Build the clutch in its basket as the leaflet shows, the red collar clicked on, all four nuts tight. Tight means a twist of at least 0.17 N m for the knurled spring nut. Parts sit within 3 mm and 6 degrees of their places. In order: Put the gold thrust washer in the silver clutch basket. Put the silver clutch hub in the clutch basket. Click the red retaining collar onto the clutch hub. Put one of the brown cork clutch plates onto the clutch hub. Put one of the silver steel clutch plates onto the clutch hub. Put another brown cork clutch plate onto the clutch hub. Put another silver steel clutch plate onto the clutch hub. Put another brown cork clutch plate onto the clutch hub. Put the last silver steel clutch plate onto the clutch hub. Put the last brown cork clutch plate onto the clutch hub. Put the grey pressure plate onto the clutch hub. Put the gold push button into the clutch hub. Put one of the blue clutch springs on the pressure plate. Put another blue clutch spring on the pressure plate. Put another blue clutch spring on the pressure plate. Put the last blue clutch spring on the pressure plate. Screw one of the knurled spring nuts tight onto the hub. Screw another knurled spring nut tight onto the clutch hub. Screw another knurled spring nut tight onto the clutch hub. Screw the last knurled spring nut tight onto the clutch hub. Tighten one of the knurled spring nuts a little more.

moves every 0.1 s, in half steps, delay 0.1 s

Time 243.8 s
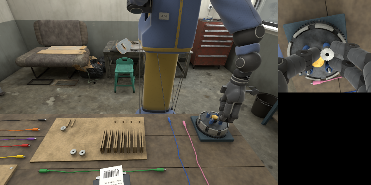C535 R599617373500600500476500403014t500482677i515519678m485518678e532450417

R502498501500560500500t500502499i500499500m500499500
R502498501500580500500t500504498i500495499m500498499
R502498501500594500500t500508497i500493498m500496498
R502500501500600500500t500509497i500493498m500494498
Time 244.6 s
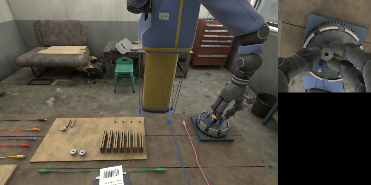C535 R600617372500600500400500490011t500483677i515518678m485515678e517464408

R500498500500604500500
R500498500500602500500e475548484
R498498501500604500500
R498498501500604500500
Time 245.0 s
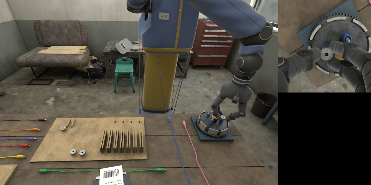C535 R600617372500600500423500564011t500483677i515517678m485515678e510474404

R498500501500602500500e478548487
R498498501500600500500
R499498502500598500500
R499500502500598500500e483544492
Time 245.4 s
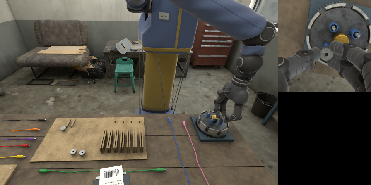C535 R600617371500600500492500600011t500483677i515517678m485515678e505484401

R497498503500598500500
R497498503500598500500
R499500504500600500500e488540495
R499500504500598500500
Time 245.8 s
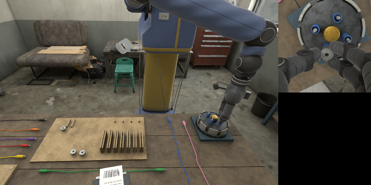C535 R599617371500600500563500578011t500483677i515517678m485516678e501494399

R499500504500598500500
R500498506500596500500
R500498506500596500500e493534498
R502498506500594500500
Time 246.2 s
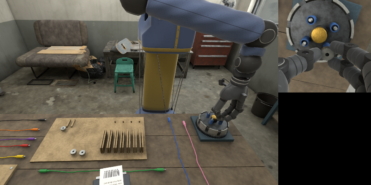C535 R599617371500600500599500513011t500484677i515518678m485516678e498502398

R502500506500594500500
R503498505500594500500
R503500505500594500500
R503500505500588500500
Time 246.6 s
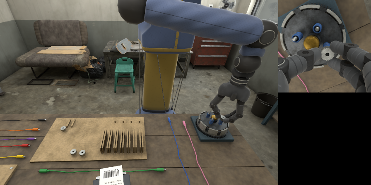C535 R599617372500600500583500444011t500484677i515518678m485516678e496509398

R503498503500576500500
R503498503500554500500e513432501
R502498501498526501500
R502498501498506501500
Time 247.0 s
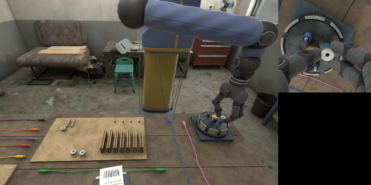C535 R599617373500600500540500408011t500484676i515518678m485516678e497507398

hold
hold
R501498502500494500500t500505498i500496499m500497499e504486501
R502498501500486500500t500501500i500499500m500499500e509474502
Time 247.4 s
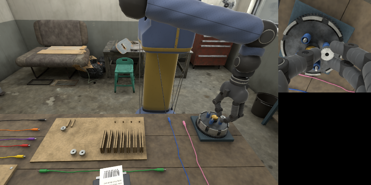C535 R599617373500600500537500407011t500484677i515518678m485516677e497504398

R502498501500472500500t500499500i500501500m500501500
R501498502500454500500t500497500i500502500m500503500
R500498500501432502500t500497500i500504500m500505500
R502498499501414502500t500497500e518466504
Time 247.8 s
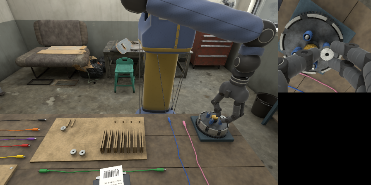C535 R599617372500600500556500417014t500482677i515520679m485517678e498499399

R502496499500406500500i500502499
R502496499498406501500t500498499i500500499
R502496499498402501500t500498500e516464506
R502498499500400500500
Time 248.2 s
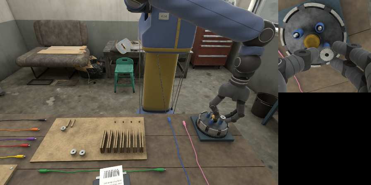C535 R599617372500600500596500472020t500479677i515522678m485521678e501491399

R504496499501400502500t500499500m500501500e519462507
R504498499501400502500
R504496499500398500500e525460510
R504498501500400500500
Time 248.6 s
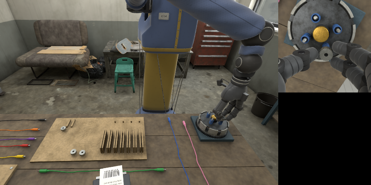C535 R599617371500600500588500547022t500477677i515522678m485521678e505482401

R504496501498400501500e528458513
R505498503498400501500
R505496503500400500500
R505496503500398500500e535462515
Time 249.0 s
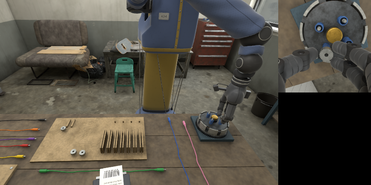C535 R599617371500600500530500596022t500477676i515522678m485521678e511472404

R505498503498396501500
R505498505498396501500
R503498503500394500500e543462522
R503496505501394502500
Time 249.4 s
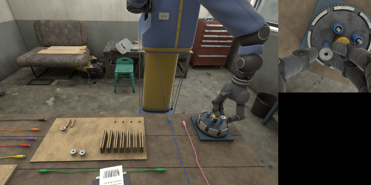C535 R600617371500600500453500588022t500477676i515522678m485521678e519463408

R503496505498396501500
R502498506498394501500
R501498504500394500500e547470527
R499498504500394500500
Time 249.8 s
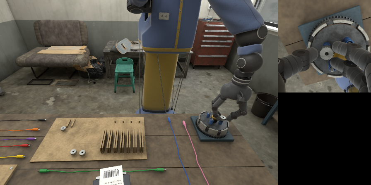C535 R600617372500600499404500526022t500477676i515522678m485521678e529453414

R499496504498398501500
R499496504498404501500e536486519
R499498504501408502500e516498506
R499498502501408502500e501506498
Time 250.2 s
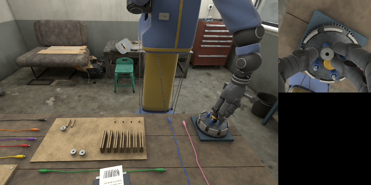C535 R599617372500600499413500450022t500477676i515522678m485522678e539447421

R496498501500410500500e495506495
R497498503500420500500e482512488
R499496502500432500500e470520479
R499498502500458500500e476520481
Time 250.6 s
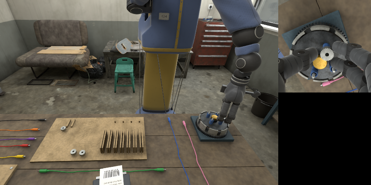C535 R599617373500600500464500407022t500477676i515522678m485522678e538447420

hold
hold
hold
R502498501500504500500t500505500i500496500m500496500e493516489
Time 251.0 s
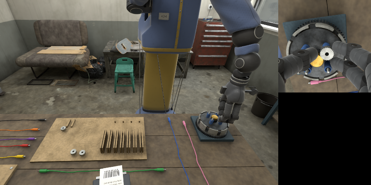C535 R598617373500600500482500402022t500477676i515522678m485522678e534449419

R502498501500510500500e484520486
R501498502500520500500t500505500i500496500m500496500e484520486
R501498502498530501500t500505500i500501500m500496500
R502498501500550500500t500505500i500501500m500496500
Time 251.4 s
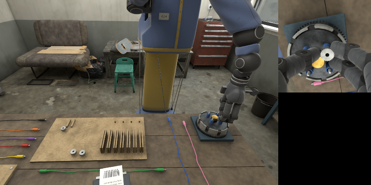C535 R599617373500600500473500404015t500482676i515519678m485518678e531451417

R502498501500570500500t500501500i500500501m500501500
R502498501500586500500t500503498i500496499m500498499
R502498499500598500500t500505497i500493498m500496498
R502500499500604500500t500508497m500494498
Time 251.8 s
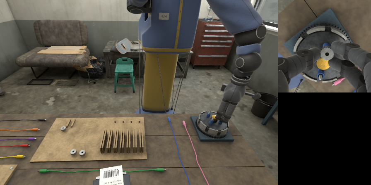C535 R599617373500600500430500429014t500482677i515520678m485518678e525456413

R502498499500604500500i500494498
R502498499499602498500t500508497m500496499e467546478
R502498499499602498500
R502498499500604500500
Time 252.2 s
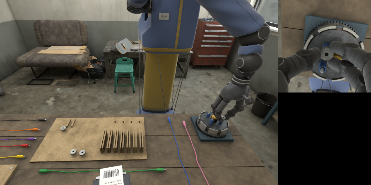C535 R600617372500600500400500500012t500483677i515518678m485516677e516465407

R500498500502604499500
R500498500500604500500e475550484
R498498501500604500500
R500498500500602500500
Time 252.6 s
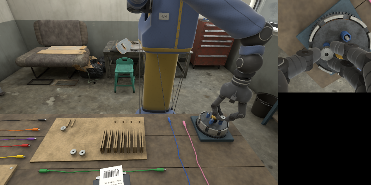C535 R600617371500600500431500572012t500483677i515518678m485516677e509476403

R498498501500600500500e480546489
R499500502500600500500
R499498502500598500500e485542492
R499498502500600500500
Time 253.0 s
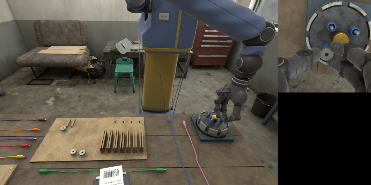C535 R600617371500600500501500600011t500483677i515518678m485516678e504486401

R499500502500598500500
R499498504500600500500e488540495
R499498504500598500500
R499498504500600500500
